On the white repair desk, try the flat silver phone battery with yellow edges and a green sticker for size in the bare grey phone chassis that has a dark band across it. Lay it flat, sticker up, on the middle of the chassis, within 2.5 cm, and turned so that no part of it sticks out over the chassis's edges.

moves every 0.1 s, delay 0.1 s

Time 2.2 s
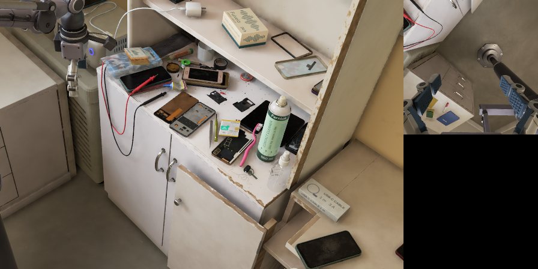C545 R443704499500600500499500400106

hold
R507502502
R517505504500500499500
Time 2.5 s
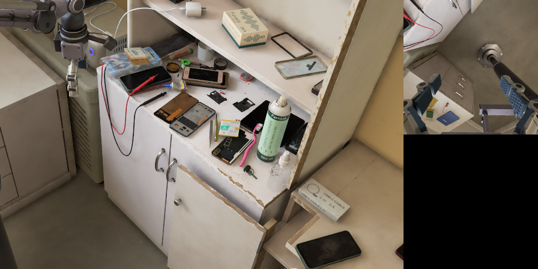C545 R443704499500600500499500400106

R530508507499501497500
R541511510499501495500
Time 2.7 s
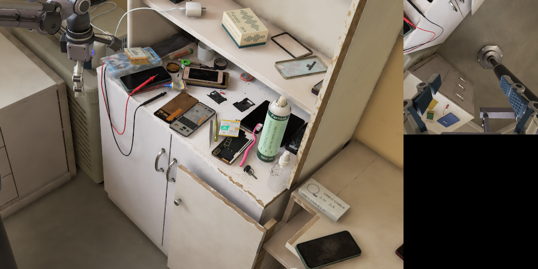C545 R448705500501600500499500400106

R548514511499501494500
R551515512499501493500
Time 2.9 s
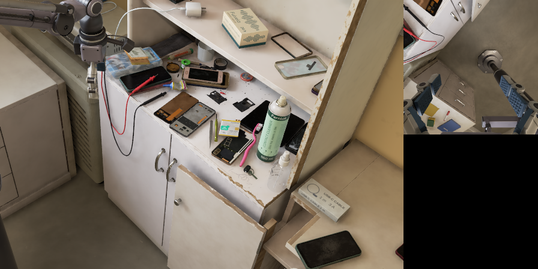C545 R457708503505600499498499400106

R552515512498502491500
R551515512498502491483
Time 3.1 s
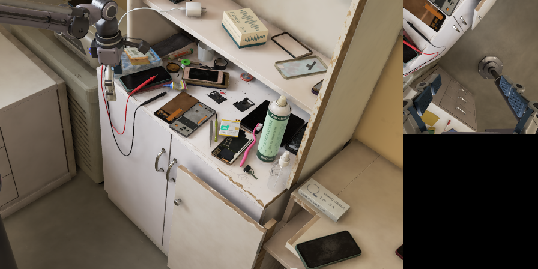C545 R468711505510599498497498400106

R551516512499502490500
R551517512499502489500
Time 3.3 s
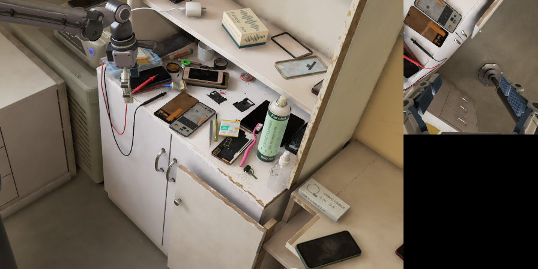C545 R480715508517599496495497400099

R550517512498502489500
R550517512498502489500
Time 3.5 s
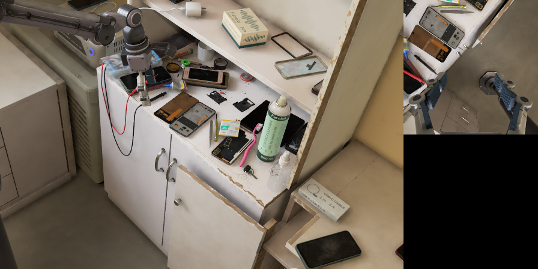C545 R490718511524597495493497400089

R550518512498502489500
R549520512498502490500
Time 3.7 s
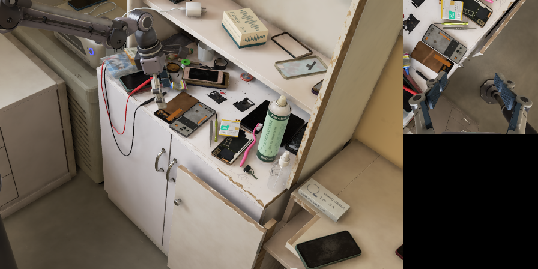C545 R501722513532595493491496400089

R548521512498502490500
R549521512499502490500
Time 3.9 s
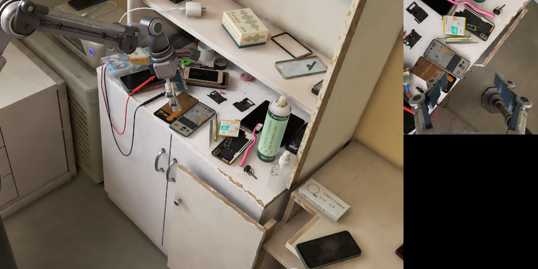C545 R512727516538592491489495401089

R548523511499502491500
R547524511499502492500
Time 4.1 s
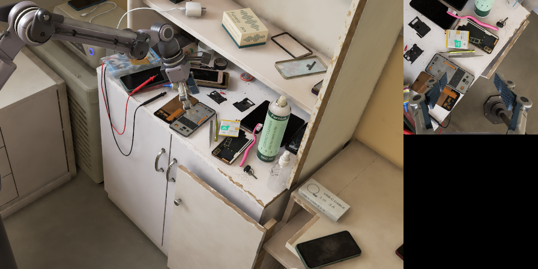C545 R523732519544589489487495401089

R544525511499501492500
R539524509499501494500
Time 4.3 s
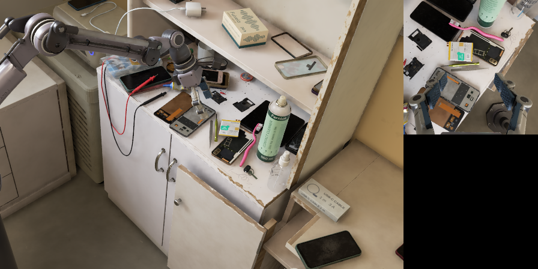C545 R533737521549586488486494401089

R532521508499501496500
R523516505500500497500
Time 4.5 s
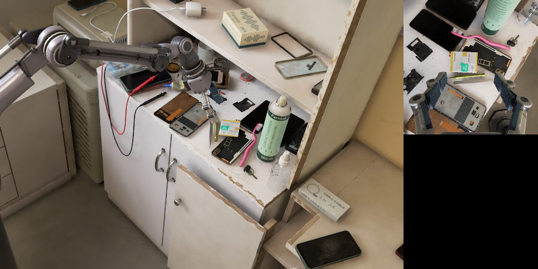C545 R541742523552584487485494401089

R513510503
hold
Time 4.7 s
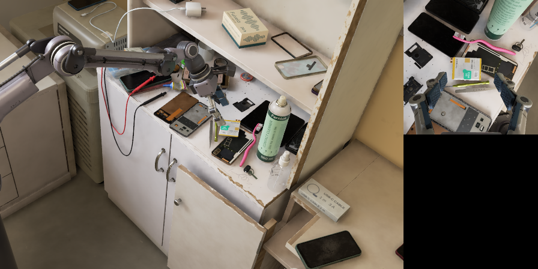C545 R545746524554583487484494401089

hold
hold
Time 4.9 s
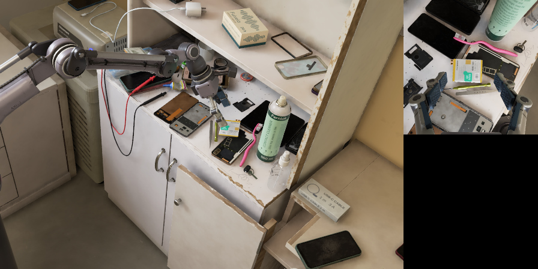C545 R546746524554583487485494401089

hold
R504507501500501500500
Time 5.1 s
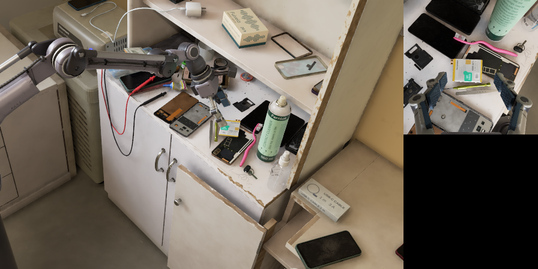C545 R546746524554583487485494401089

R509516502
R511522501500501499500
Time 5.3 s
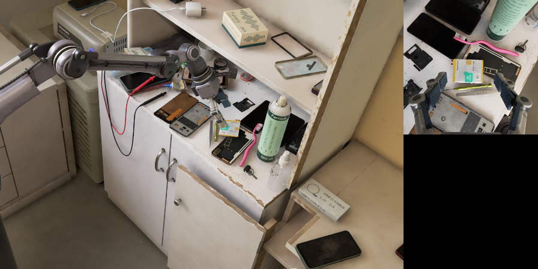C545 R547748524554583487484494401089

R509524501500501499500
R506520500
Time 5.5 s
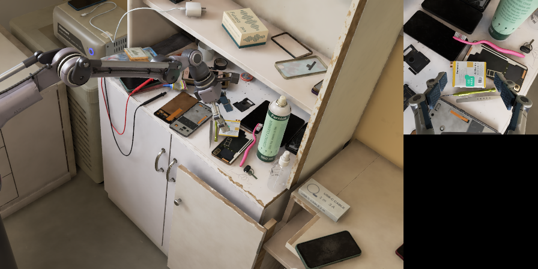C545 R549753525555583486483495402089

R503514500
R501509500
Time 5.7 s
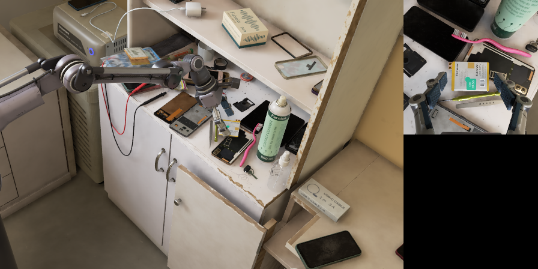C545 R550757525555583486483494402089

R501506500
hold
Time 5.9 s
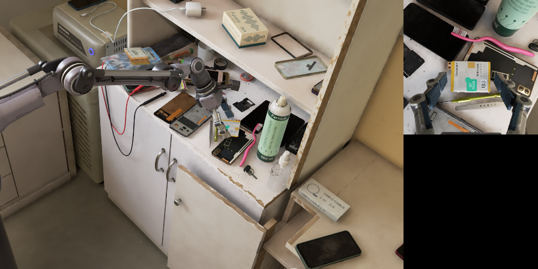C545 R550759525555583486483495402089

hold
R500500500500500500485
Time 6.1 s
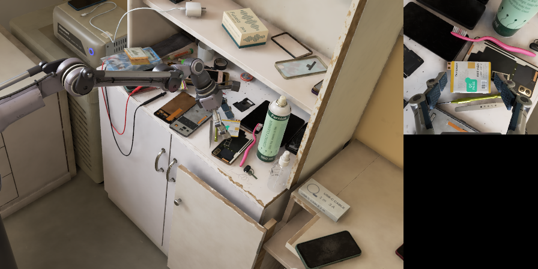C545 R550759525555583486483495402089

hold
hold
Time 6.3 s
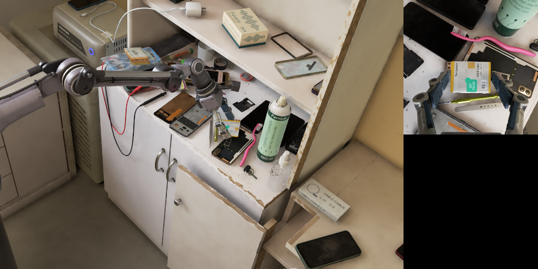C545 R551759524555582486483494402078

hold
hold
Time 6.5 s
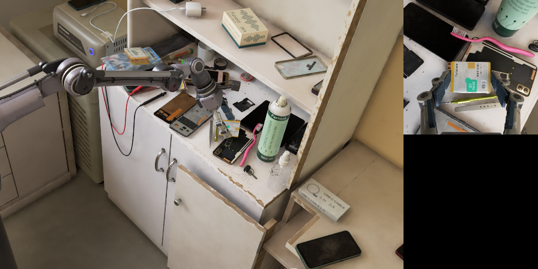C545 R551759524555582486483494402078

R499501500500501500495
hold
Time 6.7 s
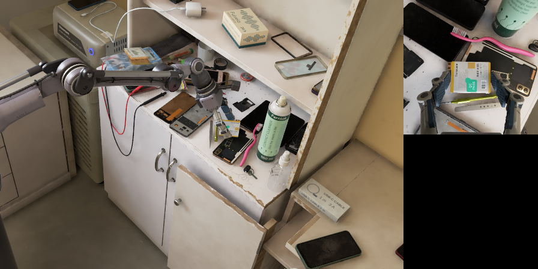C545 R551759524555582485483494402078

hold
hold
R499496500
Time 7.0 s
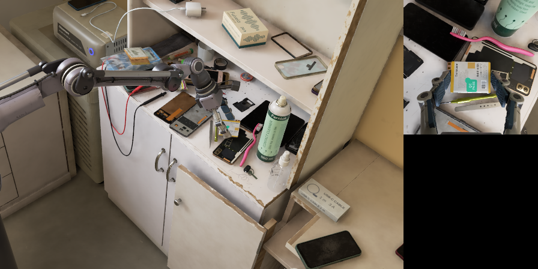C545 R550759524555582485482494402077

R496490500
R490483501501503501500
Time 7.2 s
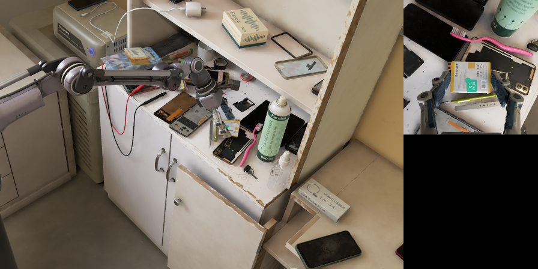C545 R550758524555582485482494402077

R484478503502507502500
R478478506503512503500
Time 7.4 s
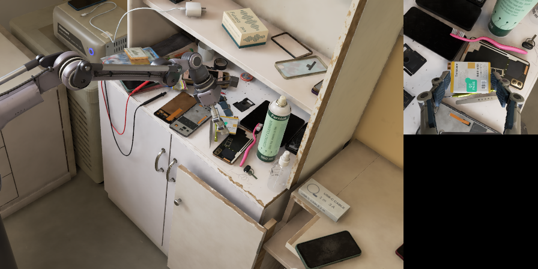C545 R547754525553583484479495402078

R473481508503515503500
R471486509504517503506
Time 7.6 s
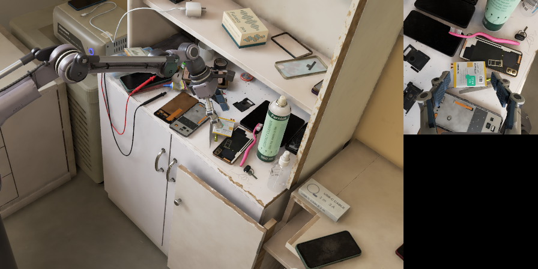C545 R542749526550585481470497405078

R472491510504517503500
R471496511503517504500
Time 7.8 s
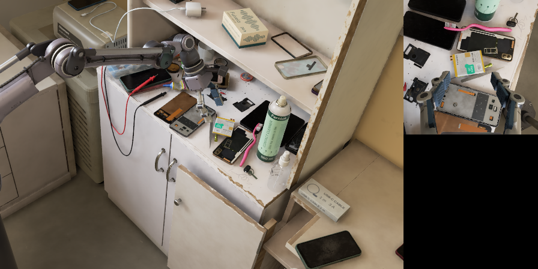C545 R536746528545586478458499409078

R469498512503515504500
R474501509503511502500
